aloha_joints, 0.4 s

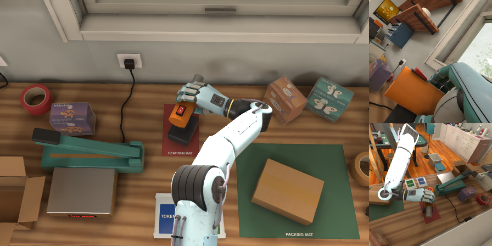R joints 95 72 -35 63 -62 -101 53, 141 -819 206, 66 -34 -66, 60 -29 75, 54, tips 15 10 125, 21 79 125, 4 79 125, -13 79 122, -27 77 109. Torso joints 769. Camera 179 -262 1230, -2 -43 -90, -100 6 0
[1.665, 1.263, -0.608, 1.100, -1.088, -1.766, 0.925, 0.56, 0.015, 0.010, 0.125, 0.021, 0.079, 0.125, 0.004, 0.079, 0.125, -0.013, 0.079, 0.122, -0.027, 0.077, 0.109, 0.769]

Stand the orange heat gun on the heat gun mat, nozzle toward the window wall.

[1.749, 1.428, -0.585, 0.676, -1.163, -1.877, 1.087, 0.40, 0.016, 0.051, 0.114, 0.021, 0.061, 0.122, 0.004, 0.069, 0.123, -0.013, 0.075, 0.122, -0.027, 0.075, 0.109, 0.769]
